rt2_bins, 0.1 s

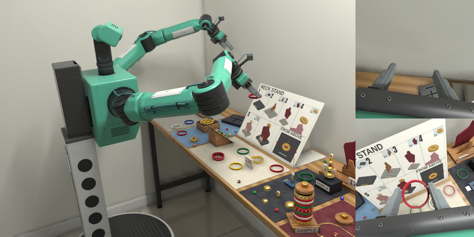R 621 -343 300, 64 -18 -74, -27 -96 0, 55. L 833 203 415, 66 -4 -75, -6 -100 0, 75. Base. Camera -236 -1471 732, 36 86 -36, 91 -42 -7

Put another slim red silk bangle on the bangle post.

0 130 148 128 128 128 134 128 128 128 128 128 128 128 81 128 128 128
